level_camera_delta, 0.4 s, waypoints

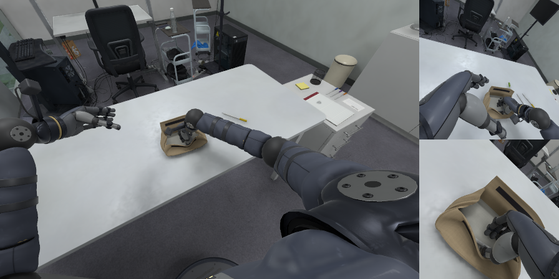R -113 660 541, 4 99 -11, -53 12 84, 23, tips 15 28 125, 21 65 125, 4 66 125, -13 67 122, -27 69 109. L -295 382 405, 80 48 35, 51 -24 -83, 96, tips 15 12 123, 21 -106 124, 4 -106 125, -13 -107 122, -28 -104 102. Camera 678, 0 76 64, 100 0 0

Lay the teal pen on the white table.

R501502498507500505501t500500499i500502501m500500500r500500500l500500500 L500500500
